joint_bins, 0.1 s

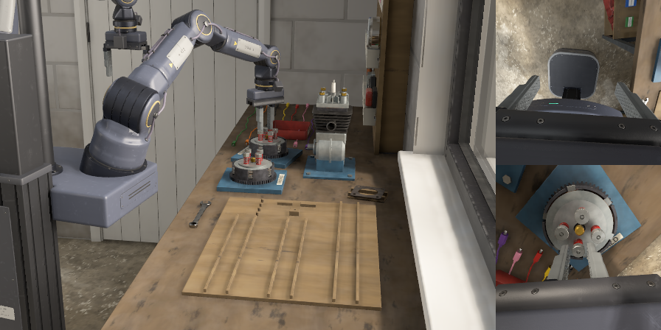R joints -4 65 -48 48 24 71 106, 632 -358 100, 0 0 -100, -75 66 0, 25. L joints -47 28 -6 93 -13 74 46, 377 -20 291, 0 0 -100, 0 -100 0, 110. Torso joints 532. Base. Camera -1390 -1011 668, 90 31 -31, 33 -94 0

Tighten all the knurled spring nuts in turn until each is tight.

128 128 128 128 128 128 128 57 128 128 128 128 128 128 128 255 128 128 128 128
